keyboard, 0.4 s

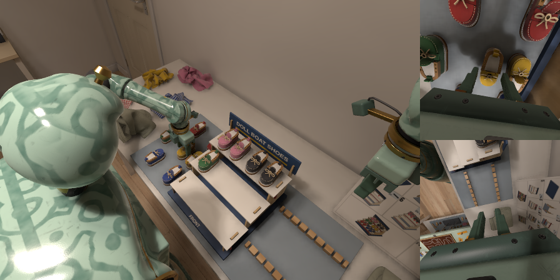R 289 389 214, 0 100 0, 75 0 66, 23. L -125 748 597, -1 100 0, 64 1 -77, 51. Base. Camera 799, -2 76 65, 100 2 0

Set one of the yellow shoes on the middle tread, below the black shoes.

L> a1 f9 x6
